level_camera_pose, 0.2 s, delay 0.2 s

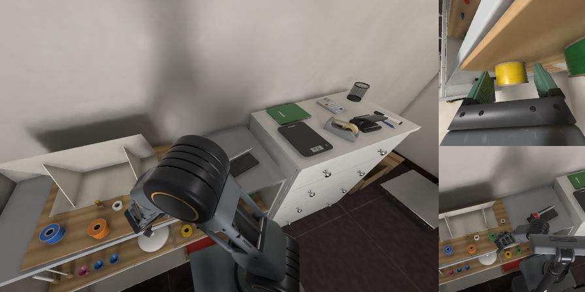R -187 623 319, 20 74 64, -96 0 30, 76. Base. Camera 658, 0 71 71, 100 0 0
R453656330520574564404500530076 B500500500

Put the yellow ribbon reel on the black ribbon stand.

R453657331520574564405500530053
